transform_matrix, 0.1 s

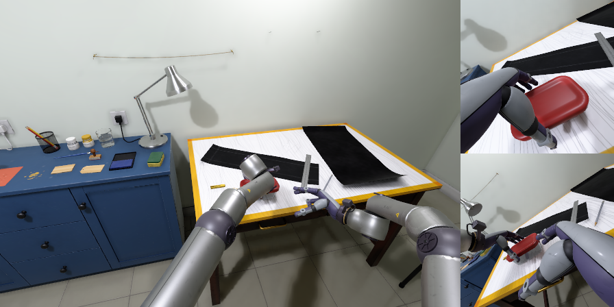R 696 -134 851, 4 94 -34, 100 -5 0, 106, tips 16 -12 136, 28 115 137, 5 116 138, -11 30 88. L 806 31 813, 12 -19 -97, -93 -36 -5, 106, tips 17 15 134, 29 -118 136, 6 -119 137, -18 -119 132. Camera 58 16 1464, 82 15 -55, 18 -98 0
right matrix: 0.021 0.999 0.044 0.696 0.343 -0.049 0.938 -0.134 0.939 -0.005 -0.344 0.851; gripper: 0.106; thumb: 0.016 -0.012 0.136; index: 0.028 0.115 0.137; middle: 0.005 0.116 0.138; ring: -0.011 0.030 0.088
left matrix: 0.344 -0.931 0.123 0.806 -0.912 -0.362 -0.191 0.031 0.222 -0.046 -0.974 0.813; gripper: 0.106; thumb: 0.017 0.015 0.134; index: 0.029 -0.118 0.136; middle: 0.006 -0.119 0.137; ring: -0.018 -0.119 0.132

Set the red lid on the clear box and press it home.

right thumb: 0.016 -0.013 0.136; index: 0.029 0.115 0.137; middle: 0.005 0.115 0.138
left matrix: 0.344 -0.931 0.123 0.806 -0.912 -0.362 -0.191 0.031 0.222 -0.046 -0.974 0.816; thumb: 0.017 0.016 0.134; middle: 0.005 -0.119 0.137; ring: -0.018 -0.118 0.132
